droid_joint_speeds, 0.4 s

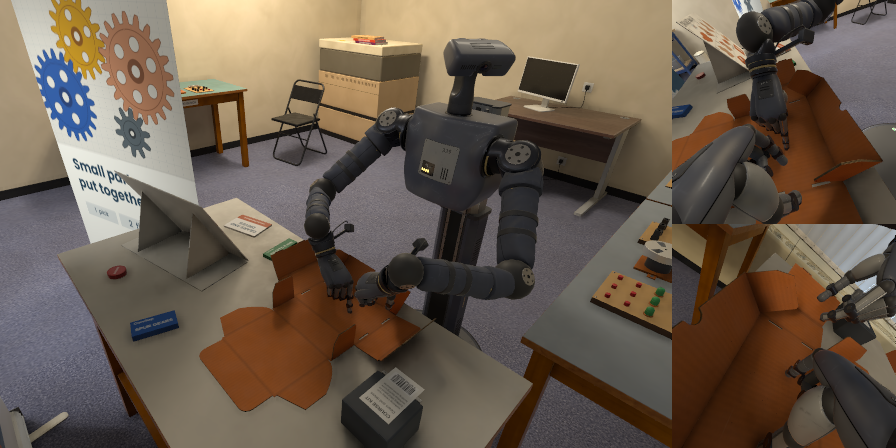R joints 45 21 -55 87 68 -68 -36, 510 1 815, 1 0 -100, 12 99 0, 60, tips 15 -5 125, 14 96 126, 7 45 63, -10 43 56, -22 42 51. L joints 46 27 -33 81 82 -98 -38, 511 143 897, -33 -1 -94, -18 98 5, 21, tips 15 -21 124, 15 -72 125, 7 -43 69, -9 -40 62, -22 -40 56. Torso joints 687. Base. Camera 1130 635 1559, -60 -64 -49, -74 67 3

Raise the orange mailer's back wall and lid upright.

[0.00, 0.00, 0.00, 0.01, 0.00, 0.00, 0.01, 0.53, 0.000, 0.000, 0.000, 0.000, 0.000, 0.000, 0.000, 0.000, 0.000, 0.000, 0.000, 0.000, 0.000, 0.000, 0.000, 0.36, -0.20, -0.06, -0.63, -0.25, 0.27, -0.66, 0.77, 0.000, 0.000, 0.000, 0.000, 0.000, 0.000, 0.000, 0.000, 0.003, 0.000, 0.000, 0.003, -0.001, 0.000, 0.004, 0.000, 0.000, 0.000, 0.000]
